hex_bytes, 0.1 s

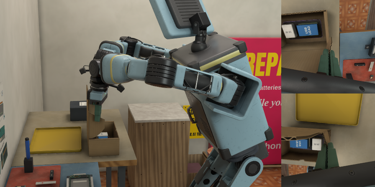R -197 520 1639, -21 97 -10, -45 0 89, 2. L -162 523 1436, -7 100 1, -13 0 -99, 2. Base. Camera 693, 1 28 96, 100 -2 0

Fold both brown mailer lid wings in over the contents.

7FF7D77FD7BD7F7929FFF7FF7D78017F68006D0FF4800800800
